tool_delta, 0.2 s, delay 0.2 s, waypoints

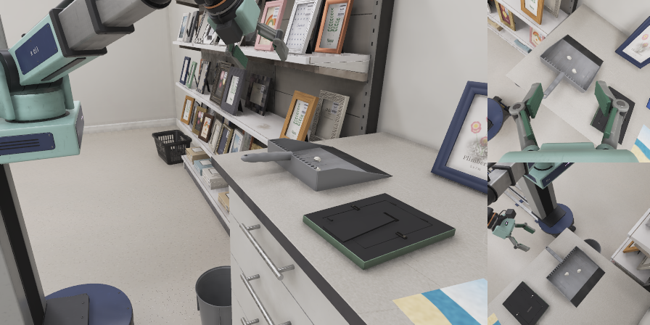R 37 50 700, 49 68 54, 84 -21 -50, 79. Base. Camera 1225, 0 36 93, 100 1 0

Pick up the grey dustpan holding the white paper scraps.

R480479524492496437493
